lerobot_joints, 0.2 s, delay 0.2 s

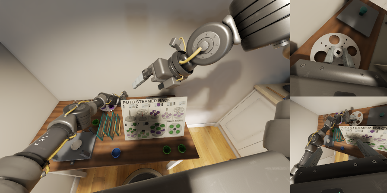R joints 123 34 -76 144 -68 6 22, 394 -79 1301, 39 50 -77, 27 -87 -42, 110. L joints 65 2 -104 27 -23 32 -124, 689 2 844, 20 -71 -67, -96 -28 0, 27. Torso joints 840. Base. Camera 129 -14 1536, 67 -12 -73, -18 -98 0
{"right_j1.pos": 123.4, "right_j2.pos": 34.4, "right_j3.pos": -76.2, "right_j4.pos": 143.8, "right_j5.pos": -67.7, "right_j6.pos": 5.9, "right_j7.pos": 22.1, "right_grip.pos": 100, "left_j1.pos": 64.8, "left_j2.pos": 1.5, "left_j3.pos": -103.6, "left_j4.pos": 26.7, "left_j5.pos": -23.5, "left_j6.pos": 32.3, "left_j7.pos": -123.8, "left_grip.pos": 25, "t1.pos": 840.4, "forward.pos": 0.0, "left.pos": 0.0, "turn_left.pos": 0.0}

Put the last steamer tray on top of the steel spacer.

{"right_j1.pos": 123.4, "right_j2.pos": 34.4, "right_j3.pos": -76.2, "right_j4.pos": 143.9, "right_j5.pos": -67.7, "right_j6.pos": 6.0, "right_j7.pos": 22.2, "right_grip.pos": 100, "left_j1.pos": 71.0, "left_j2.pos": 11.8, "left_j3.pos": -99.0, "left_j4.pos": 46.9, "left_j5.pos": -28.9, "left_j6.pos": 23.8, "left_j7.pos": -122.0, "left_grip.pos": 19, "t1.pos": 840.6, "forward.pos": 0.0, "left.pos": 0.0, "turn_left.pos": 0.0}
